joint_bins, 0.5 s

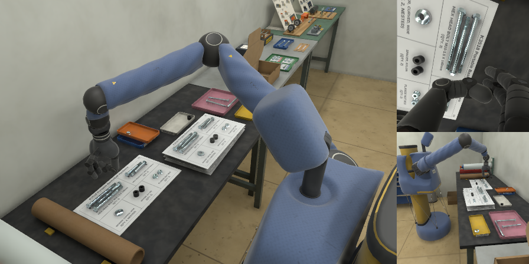R joints 118 14 -113 93 -72 25 145, 797 28 58, 2 0 -100, 92 38 2, 6, tips 0 30 121, 15 59 178, -15 58 178. Torso joints 456. Base. Camera -91 527 881, 54 -63 -55, -77 -64 -2

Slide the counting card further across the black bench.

134 120 115 121 137 135 55 11 128 129 129 128 128 128 128 128 128 128 128 128 128
